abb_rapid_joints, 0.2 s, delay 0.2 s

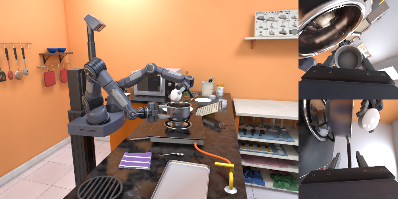R joints 40 33 19 119 -64 -51 -93, 556 -222 1050, 86 51 -7, -1 15 99, 48. L joints -8 64 6 44 48 88 35, 583 -82 1115, -32 -90 -28, 64 -43 64, 73. Torso joints 545. Base. Camera 747 -1455 1430, -23 94 -24, 97 24 -1
T_ROB_R: MoveAbsJ [40.2,32.9,19.5,118.7,-64.5,-51.4,-93.4], vmax, fine, tool0;
T_ROB_R: g_MoveTo 47.8;
T_ROB_L: MoveAbsJ [-8.0,64.3,5.7,43.8,48.0,88.4,35.1], vmax, fine, tool0;
T_ROB_L: g_MoveTo 73.0;
Set_torso [545.4];
Set_base [0.0,0.0,0.0];

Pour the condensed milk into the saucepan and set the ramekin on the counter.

T_ROB_L: MoveAbsJ [-14.6,56.8,0.4,51.0,39.1,79.8,30.2], vmax, fine, tool0;
T_ROB_L: g_MoveTo 67.4;
